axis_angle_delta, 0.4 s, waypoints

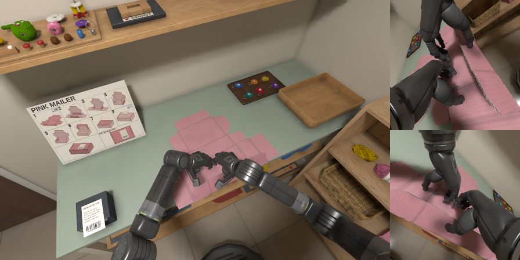R 480 -44 876, 6 2 -100, 97 21 7, 56, tips 17 13 125, 21 84 125, 4 85 125, -12 85 122, -27 84 111. L 516 35 839, 0 3 -100, -31 95 3, 62, tips 15 -9 124, 21 -87 126, 4 -86 125, -12 -85 122, -27 -84 111. Base. Camera 169 130 1640, 58 -13 -80, -28 -96 -4

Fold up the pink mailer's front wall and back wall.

right position: -4.3 0.5 -0.4; rotation: 0.02 -0.11 0.99 5.9; gripper: 5.4; thumb: -0.4 0.2 -0.1; index: 0.0 0.0 0.0; middle: 0.0 0.0 0.0; ring: 0.0 0.0 0.0; little: 0.0 0.3 -0.2
left position: -0.4 0.2 -0.7; rotation: 0.84 0.54 -0.09 1.6; gripper: 5.9; thumb: 0.1 -0.1 0.0; index: 0.0 0.4 0.0; middle: 0.1 0.3 0.1; ring: 0.0 0.0 0.0; little: -0.1 -0.4 -0.1
base: 0.0 0.0 0.0
